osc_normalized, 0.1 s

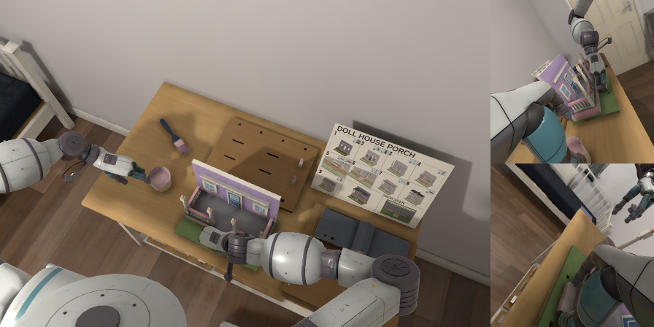R 411 15 37, 24 -3 -97, 14 99 0, 33, tips 21 20 153, 22 93 155, 9 55 79. L 489 348 174, 6 -25 -97, -22 94 -26, 46, tips 21 -12 153, 21 -103 154, 9 -54 93. Base. Camera 79 -208 1441, 42 15 -89, 32 -95 0

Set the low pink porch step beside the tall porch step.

[0.000, 0.000, -0.008, -0.001, 0.003, -0.007, 0.69, -0.002, -0.007, 0.003, -0.001, 0.010, 0.005, 0.000, 0.000, 0.000, 0.000, 0.000, 0.000, 0.000, 0.000, 0.000, 0.23, 0.000, 0.000, 0.000, 0.000, 0.000, 0.000, 0.000, 0.000, 0.000, 0.000, 0.000, 0.000]
